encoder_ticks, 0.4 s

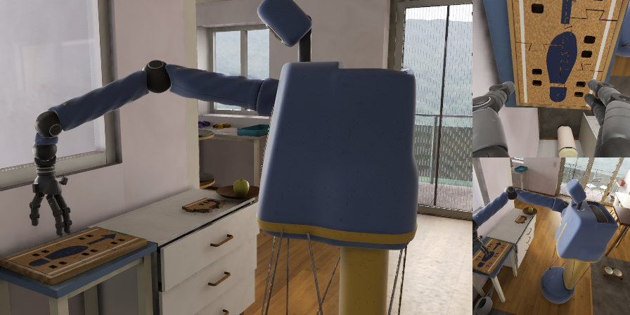R joints 103 4 -122 68 -64 23 -5, 925 49 137, 1 2 -100, -95 33 -1, 135, tips 0 -80 177, 15 78 178, -15 77 178. Torso joints 692. Base. Camera -104 1417 653, 25 -95 -18, -97 -25 -1
3221,2097,656,2823,1322,2308,1988,135,0,-80,177,15,78,178,-15,77,178,692,0,0,2048

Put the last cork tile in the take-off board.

3255,2109,675,2884,1305,2313,2025,136,0,-80,177,15,78,178,-15,78,178,693,0,0,2048
